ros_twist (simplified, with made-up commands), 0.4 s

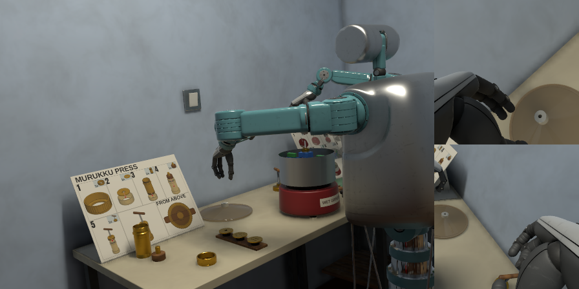R 574 -218 323, -13 24 -96, 90 44 -2, 24, tips 17 20 107, 16 74 108, 6 44 74. L 625 192 168, -1 -6 -100, -100 6 1, 42, tips 15 -18 124, 24 -75 126, 7 -75 125. Base. Camera -634 1283 528, 76 -64 -14, -65 -75 -10

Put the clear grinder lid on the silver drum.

right_twist: {linear: {x: 0.003, y: -0.008, z: 0.002}, angular: {x: -0.02, y: 0.00, z: -0.02}}
right_gripper: {position: 0.024}
right_thumb: {thumb_x: 0.000, thumb_y: 0.000, thumb_z: 0.000}
right_index: {index_x: 0.000, index_y: 0.000, index_z: 0.000}
right_middle: {middle_x: 0.000, middle_y: 0.000, middle_z: 0.000}
left_twist: {linear: {x: 0.111, y: -0.023, z: -0.117}, angular: {x: 0.14, y: 0.01, z: 0.12}}
left_gripper: {position: 0.040}
left_thumb: {thumb_x: 0.000, thumb_y: -0.003, thumb_z: 0.000}
left_index: {index_x: 0.000, index_y: 0.000, index_z: -0.001}
left_middle: {middle_x: 0.000, middle_y: 0.003, middle_z: 0.000}
cmd_vel: {linear: {x: 0.000, y: 0.000}, angular: {z: 0.000}}
